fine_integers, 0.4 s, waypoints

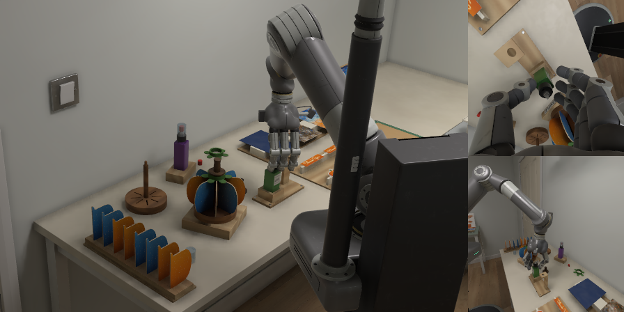R 549 63 127, -14 2 -99, -99 7 14, 36, tips 0 -31 176, 30 28 178, 0 29 178, -30 29 178. Base. Camera -1093 693 1050, 85 -26 -46, -26 -96 5
54862,6346,12720,20782,-22251,-1639,3649,0,-3082,17581,3034,2763,17802,0,2898,17795,-3034,2892,17790,0,0,0

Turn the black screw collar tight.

56035,7097,12789,28028,-10955,-905,3681,0,-3164,17617,3034,2735,17758,0,2891,17776,-3034,2869,17787,-14,0,2
